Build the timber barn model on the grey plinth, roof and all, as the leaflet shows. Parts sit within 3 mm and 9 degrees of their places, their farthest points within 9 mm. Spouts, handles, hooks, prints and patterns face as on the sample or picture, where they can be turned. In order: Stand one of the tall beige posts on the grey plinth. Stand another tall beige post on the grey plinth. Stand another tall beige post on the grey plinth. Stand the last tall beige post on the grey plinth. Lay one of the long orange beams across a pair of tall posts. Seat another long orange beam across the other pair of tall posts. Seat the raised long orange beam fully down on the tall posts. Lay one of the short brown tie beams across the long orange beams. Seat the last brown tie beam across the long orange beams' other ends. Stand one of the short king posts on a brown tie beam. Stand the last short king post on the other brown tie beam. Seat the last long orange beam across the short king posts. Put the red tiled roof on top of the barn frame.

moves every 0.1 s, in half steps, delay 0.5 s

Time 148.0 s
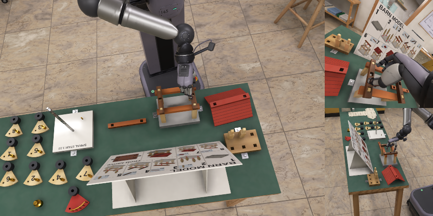C564 R510701363521598493483496401025t513513605i513566606m506536562r492534555e435637407

R502506500502488502500
hold
hold
hold
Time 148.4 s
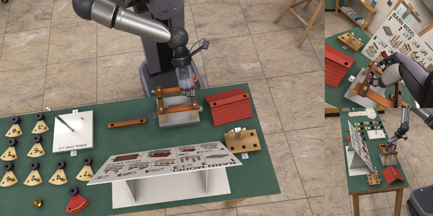C564 R510702363518598500505499400025t513513605i513566606m506536562r492534555e431638407

hold
hold
R500502502
R500506502498498500500
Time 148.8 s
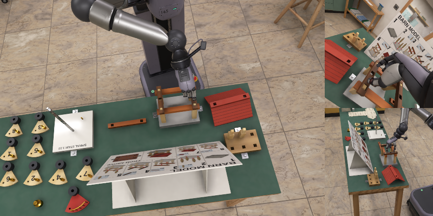C564 R510703363517599503512500401025t513513605i513566606m506536562r492534555e430640407

R500510502
R500512502
R502512500
R502512502
R502516502
R502520502i500500499
R502524500
